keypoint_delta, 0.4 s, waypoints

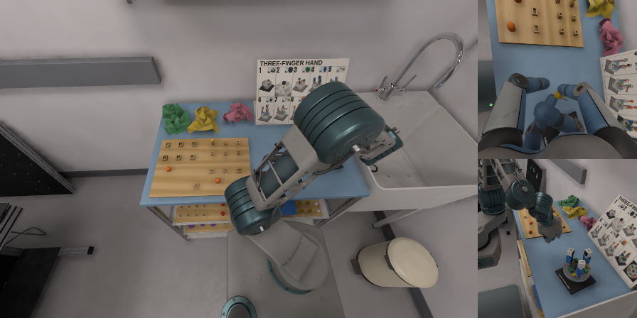R 211 596 423, -42 84 35, 70 5 71, 0, tips 0 -33 158, 14 0 160, 0 -24 98, -14 0 159. Base. Head -2 57. Camera 731, 0 83 55, 100 0 0

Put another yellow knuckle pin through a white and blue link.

R591495454538504531532491534t500500500i488500494m500500501r511500494 B500500500 E499499
